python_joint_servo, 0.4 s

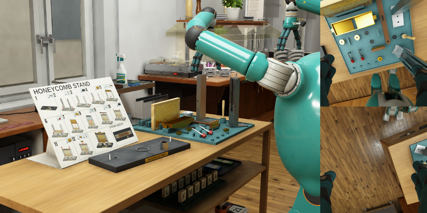R joints 148 84 -105 92 -55 109 126, 400 -324 375, 0 -1 -100, 0 100 -1, 126, tips 0 -75 146, 12 74 147, -12 74 147. L joints 117 56 -71 82 -70 106 -34, 490 147 293, 0 0 -100, 0 -100 0, 126, tips 0 75 145, 12 -74 147, -12 -74 147. Torso joints 469. Base. Camera -902 1415 480, 80 -57 -19, -59 -81 0
right.servo_j([2.586, 1.470, -1.831, 1.599, -0.967, 1.898, 2.206])
right.gripper.move(0.126)
right.move_thumb(0.000, -0.075, 0.146)
right.move_index(0.012, 0.074, 0.147)
right.move_middle(-0.012, 0.074, 0.147)
left.servo_j([2.042, 0.976, -1.238, 1.440, -1.215, 1.851, -0.590])
left.gripper.move(0.126)
left.move_thumb(0.000, 0.075, 0.145)
left.move_index(0.012, -0.074, 0.147)
left.move_middle(-0.012, -0.074, 0.147)
torso.move(0.469)
base.move(0.000, 0.000, 0.000)

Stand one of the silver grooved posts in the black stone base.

right.servo_j([2.589, 1.469, -1.830, 1.602, -0.965, 1.900, 2.211])
left.servo_j([2.042, 0.982, -1.236, 1.447, -1.214, 1.850, -0.588])
base.move(0.020, -0.005, -0.174)
